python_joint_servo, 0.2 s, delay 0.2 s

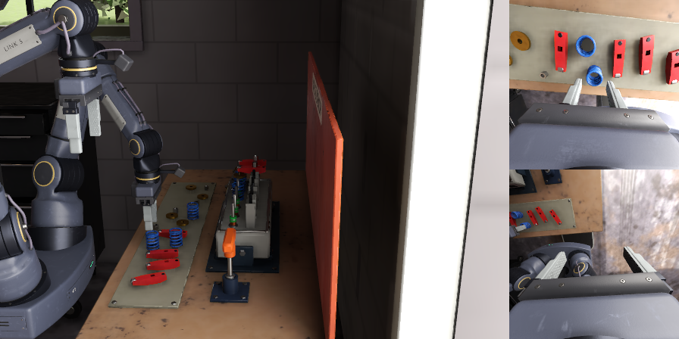R joints -114 15 -117 71 -8 114 -7, 308 -275 437, 0 0 -100, 0 -100 0, 110. L joints -19 15 -1 127 -26 47 38, 326 147 81, 0 0 -100, -1 -100 0, 47. Torso joints 587. Base. Camera 672 -1368 738, -4 95 -32, 100 4 -1
right.servo_j([-1.990, 0.259, -2.050, 1.244, -0.133, 1.991, -0.127])
right.gripper.move(0.110)
left.servo_j([-0.331, 0.262, -0.012, 2.220, -0.461, 0.827, 0.657])
left.gripper.move(0.047)
torso.move(0.587)
base.move(0.000, 0.000, 0.000)

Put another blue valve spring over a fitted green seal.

left.servo_j([-0.319, 0.359, -0.046, 2.257, -0.524, 0.691, 0.705])
